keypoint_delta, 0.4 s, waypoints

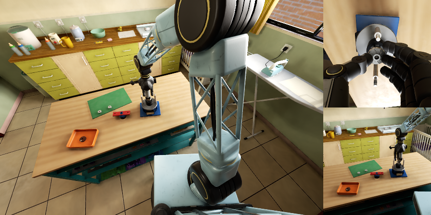R -100 616 582, 0 100 1, -12 -1 99, 17, tips 0 -21 175, 30 19 178, 0 19 178, -30 19 178. Camera 784, 0 79 61, 100 0 0

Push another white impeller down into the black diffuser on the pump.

R500526500502500496500500505t500499500i500500500m500500500r500500500
